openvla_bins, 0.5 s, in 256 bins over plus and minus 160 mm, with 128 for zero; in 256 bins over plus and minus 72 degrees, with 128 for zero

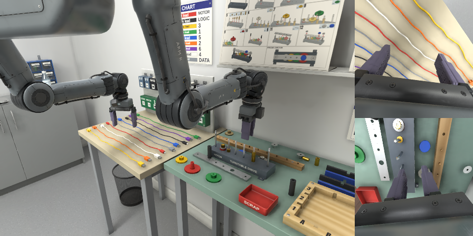R 267 62 846, 1 92 38, 61 -31 73, 32. L -253 28 1067, 5 94 35, -97 -4 25, 94. Base. Camera 1261, -5 -94 -35

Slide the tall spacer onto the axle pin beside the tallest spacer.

213 145 112 120 103 106 87 128 128 128 128 128 128 255 128 128 128
